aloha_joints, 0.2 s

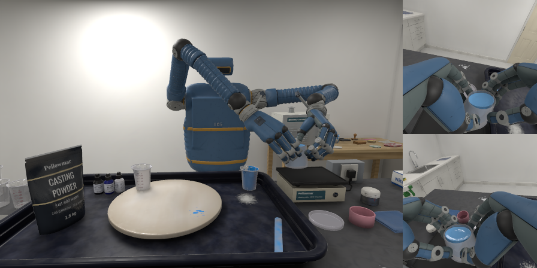R joints 131 -7 38 94 21 5 6, 676 259 210, -14 62 -77, 99 14 -7, 48, tips 27 40 197, 37 117 200, 7 111 198, -22 108 194. L joints 121 77 56 123 67 38 -89, 660 324 210, 17 -62 -76, -95 -32 5, 50, tips 27 -38 198, 37 -117 200, 7 -112 199, -22 -109 193. Torso joints 322. Camera 1577 -138 452, -98 2 -18, 2 100 -1
[2.105, 1.351, 0.984, 2.142, 1.176, 0.659, -1.557, 0.33, 0.027, -0.038, 0.198, 0.037, -0.117, 0.200, 0.007, -0.112, 0.199, -0.022, -0.109, 0.193, 2.292, -0.128, 0.657, 1.638, 0.371, 0.082, 0.110, 0.31, 0.027, 0.040, 0.197, 0.037, 0.117, 0.200, 0.007, 0.111, 0.198, -0.022, 0.108, 0.194, 0.322]

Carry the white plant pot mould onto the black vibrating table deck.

[2.126, 1.452, 0.959, 2.115, 1.258, 0.652, -1.713, 0.23, 0.028, -0.055, 0.194, 0.037, -0.103, 0.197, 0.007, -0.109, 0.198, -0.022, -0.109, 0.194, 2.259, -0.215, 0.671, 1.557, 0.388, 0.083, 0.125, 0.21, 0.028, 0.055, 0.195, 0.037, 0.104, 0.198, 0.007, 0.110, 0.198, -0.022, 0.109, 0.194, 0.322]
